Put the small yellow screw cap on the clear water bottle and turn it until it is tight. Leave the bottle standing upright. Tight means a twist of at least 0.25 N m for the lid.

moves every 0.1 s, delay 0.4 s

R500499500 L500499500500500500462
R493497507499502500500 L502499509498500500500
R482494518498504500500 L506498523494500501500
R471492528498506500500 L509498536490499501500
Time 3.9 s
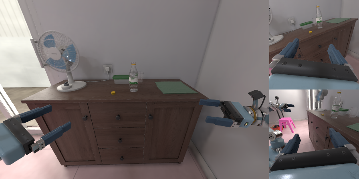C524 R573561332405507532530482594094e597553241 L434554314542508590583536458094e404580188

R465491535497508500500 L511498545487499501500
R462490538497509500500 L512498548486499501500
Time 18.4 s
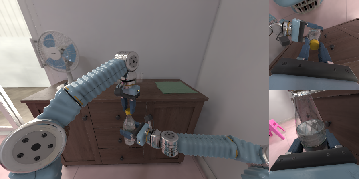C525 R486600344417518552553500585065e612586294 L492570341500600500417500556031e446548287

L499499499501553500500
L499499499500545500500e496505508
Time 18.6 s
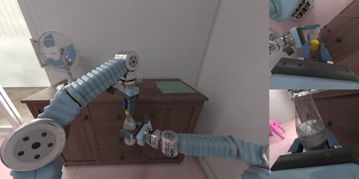C525 R486600344417518552553499585065e612586294 L492570341501600500447501585031e445548288

L499499499500539500500
L499499500501533500500
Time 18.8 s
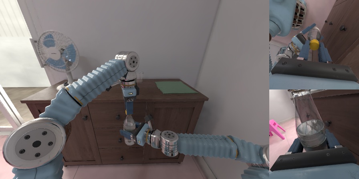C525 R486600344417518552553500585065e612586294 L492570341500600500487501599031e444549289

L499499499501527500500
L499499499501522500500
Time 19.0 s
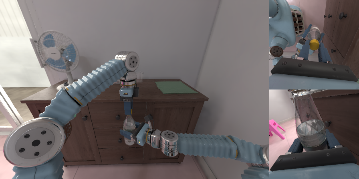C525 R486600344417518552553499585065e612586294 L492570340500600500522500597031e444550290

L499499499500516500500
L499499499500509501500
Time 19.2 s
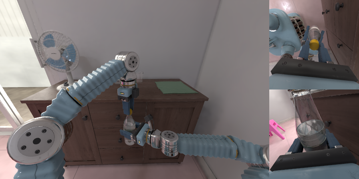C525 R486600345417519553553499584065e612586294 L492570341500600500552500586031e442551292

L499499499500505501500
L500499499501504500500
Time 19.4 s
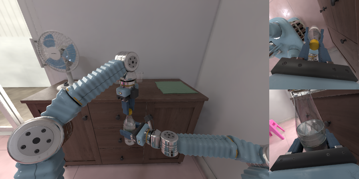C525 R486600345417519553554499584065e612586294 L492570340501600500564500577031e442551292

L499499499501505500500
L499499499500505500500
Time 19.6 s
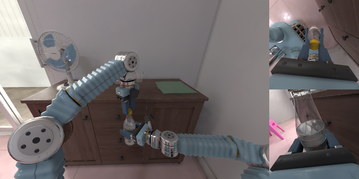C525 R486600345417519553554499584065e612585294 L492570340500600499569500572031e442551292

hold
hold
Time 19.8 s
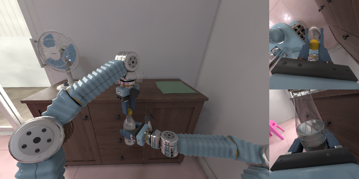C525 R486600345417518553554500584065e612586294 L492570340500600500570500571031e442551292

hold
L499499499501502500515
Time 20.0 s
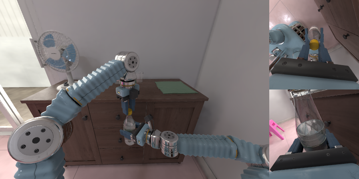C525 R486600345417518553554499584065e612586294 L492570340500600500572500569031e442551292

hold
hold
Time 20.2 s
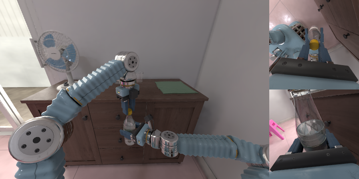C525 R486600345417519553554499584065e612586294 L492570340501600500572500569031e442551293

L500498500
L499493500501500499500
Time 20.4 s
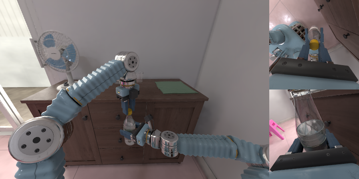C525 R486600345417519553554499584065e612586294 L492570340501600500572500569031e442551292

L498481499505500495500
R503494500 L491474498508500492500
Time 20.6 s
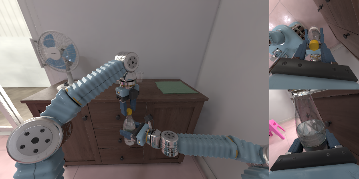C525 R486600344417518552553500585065e612586294 L492571340500600500573500568046e442551292

R514486501500501500500 L478476495511500489500
R523476505500503500500 L466483492512500487500
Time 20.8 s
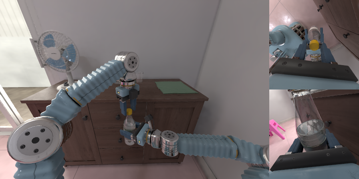C525 R486600344417518552553500585065e612586294 L492570341501600500573499568046e442551292

R524464508500504500500 L460488489512500487500
R519455510500504500500 L460491489512500487500
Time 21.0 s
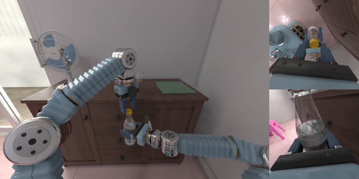C525 R486599344417518552553500585065e612585293 L491565340506600506573491568046e440550289

R512448512501504500500 L459491490512500487500
R505444512501505500500 L460491489512500488500
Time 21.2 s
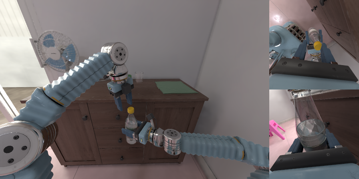C525 R490597345417518553554500584065e613583290 L486562340513598512572482567046e436548286

R500444513501505500500 L461491491512500488500
R497448514500504500500 L462490490512500488500
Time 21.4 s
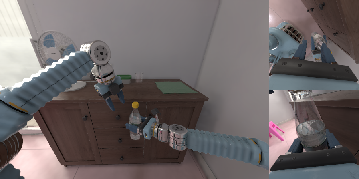C525 R495589347419518555556500583065e614576280 L478560338522595520570470565046e426545274

R497450519500504500500 L465491491511500489500
R497451524500504500500 L471492492509500491500
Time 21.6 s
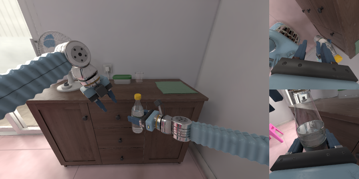C525 R497578350420518557558500581065e608563268 L470559336531591529567458561046e423543258

R497457533501505501500 L484495495
R498466541501505501500 L495498498501500499500
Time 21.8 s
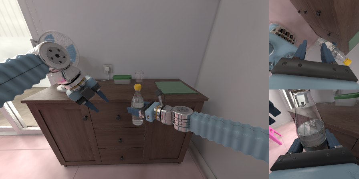C524 R497565353422518560561500579065e590548254 L460557334540583538561445556046e427541240

R498477548501505501500
R498486551501505501500
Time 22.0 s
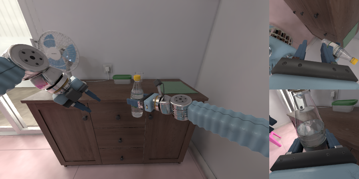C524 R496558357424519562563500578065e586547254 L455555332545579543558438553046e428541236

R499493554501505500500
R499497555501505500500e456503537 L500498499
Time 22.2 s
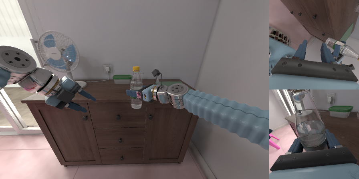C524 R495549367426519565566500575065e576543258 L452555332547576544557435551046e429542232

R499499554501505501500e459508540
R499499552501505501500
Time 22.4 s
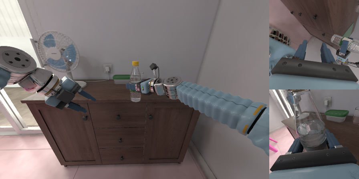C524 R494546375427519566567500574065e571542261 L452555332547576544557436551046e429542232

R501499548501504501500
R500501541501504500500
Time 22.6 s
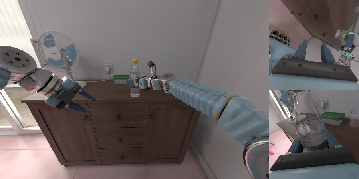C525 R494546389430519569570500571065e557541272 L452555332547577544557436552046e429542232

R500506531
R500510521
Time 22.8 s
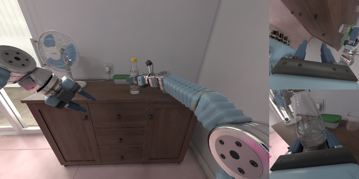C525 R493546398432519570572500570065e553542276 L452555332547577544557436552046e429542232

R502510513501501501500
R502507506
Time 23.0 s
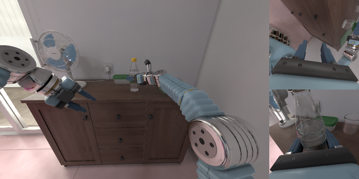C525 R493547409434519572574500568065e545548288 L452555332547577544557436552046e429542232

R501503502
hold
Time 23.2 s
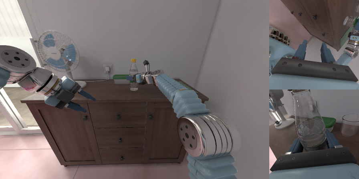C525 R493549413434519573574499567065e543549291 L452555332547577544557436552046e429542232

R501498499
hold
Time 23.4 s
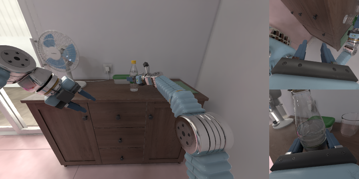C525 R493551416435518573575500567065e543551294 L452555331547577544557436552046e429542232

hold
R501499499500500500529
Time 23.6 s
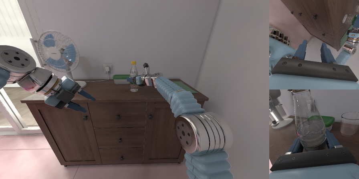C525 R493552416435518574575500566065e543551294 L452555331547577544557436552046e429542232

hold
hold
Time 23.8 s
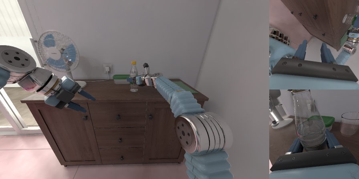C525 R493552416435518574575500566065e543551294 L452555332547577544557436552046e429542232

hold
hold
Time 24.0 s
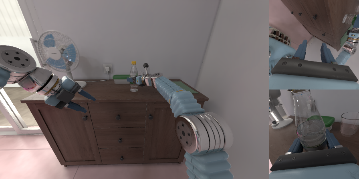C525 R493552416435518574575500566072e543551294 L452555332547577544557436552046e429542232

R506498492
R514497483
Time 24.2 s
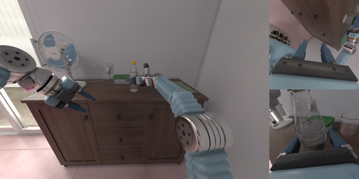C525 R493552416435518574575500566094e543551294 L452555332547577544557436552046e429542232

R523494474
R527493469
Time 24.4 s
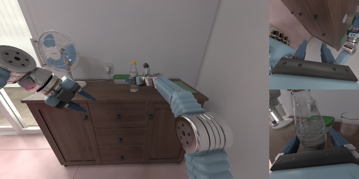C525 R493552416435518574575500566094e543551294 L452555332547577544557436552046e429542232

R530492466
R530492466
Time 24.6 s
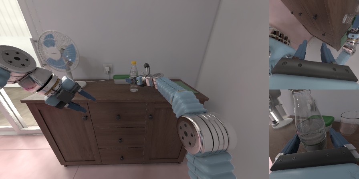C525 R495552413435518574575500566094e546549291 L452555332547577544557436552046e429542232

R527491469
R523491474
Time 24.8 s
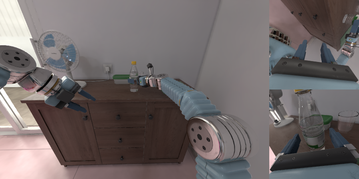C525 R499551409435517574575500566094e548547288 L452555332547577544557436552046e429542232

R515493483
hold
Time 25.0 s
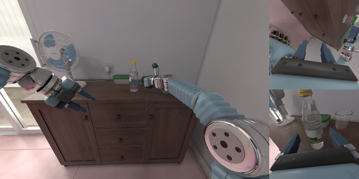C525 R506550402435517574575500566094e555544281 L452555332547577544557436552046e429542232

R501498498
hold
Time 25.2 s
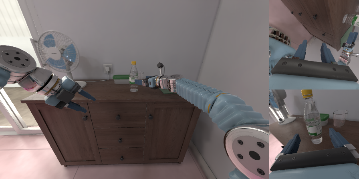C524 R512548395435517574575500566094e563542273 L452555332547577544557436552046e429542233

hold
hold
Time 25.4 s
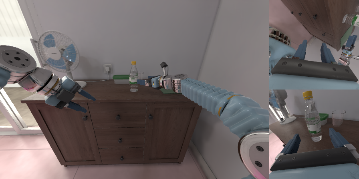C524 R514547393435517574575500566094e564542271 L452555332547577544557436552046e429542233

hold
hold
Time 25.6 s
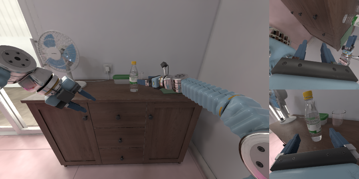C524 R514547393435518574575500566094e564542271 L452555332547577544557436552046e429542232

hold
hold
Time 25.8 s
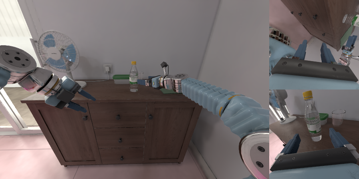C524 R514547393435518574575500566094e564542271 L452555332547577544557436552046e429542233

hold
hold
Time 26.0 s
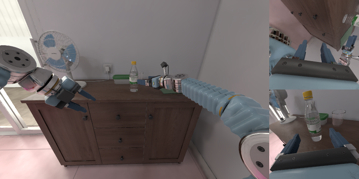C524 R514547393435518574575500566094e564542271 L452555332547577544557436552046e429542232

hold
hold
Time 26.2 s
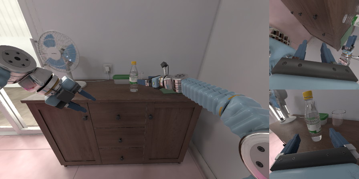C524 R514547393435518574575500566094e564542271 L452555332547577544557436552046e429542232

done
